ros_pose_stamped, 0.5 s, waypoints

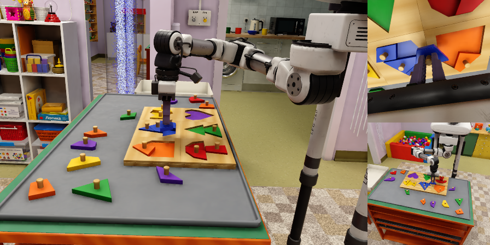R 622 -81 86, 1 0 -100, -2 100 0, 13. Base. Camera 590 780 388, -2 -94 -34, -100 1 4
pose: {position: {x: 0.6219, y: -0.0808, z: 0.0864}, orientation: {x: -0.011, y: 1.000, z: 0.002, w: 0.003}}
gripper: {position: 0.0127}
base: {forward: 0.0000, left: 0.0000, turn_left: 0.000}

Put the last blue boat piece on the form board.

pose: {position: {x: 0.6149, y: -0.1322, z: 0.0640}, orientation: {x: -0.004, y: 1.000, z: -0.002, w: 0.003}}
gripper: {position: 0.0000}
base: {forward: 0.0001, left: -0.0001, turn_left: 0.000}
